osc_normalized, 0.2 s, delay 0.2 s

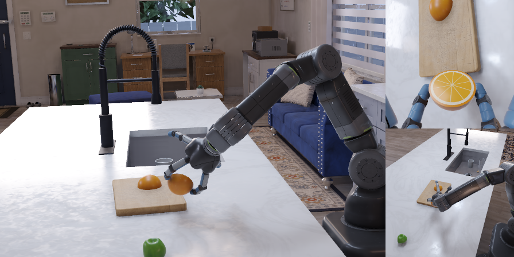R 560 21 114, 47 -63 -63, -31 55 -78, 150, tips 0 -116 126, 115 0 128, 8 54 148, -51 0 148. Camera 648 1621 576, -7 -98 -21, -100 8 -4

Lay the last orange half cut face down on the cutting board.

[0.085, -0.063, -0.032, 0.212, -0.005, -0.126, -0.85, 0.000, 0.000, 0.000, 0.000, 0.000, 0.000, 0.000, 0.000, 0.000, 0.000, 0.000, 0.000]
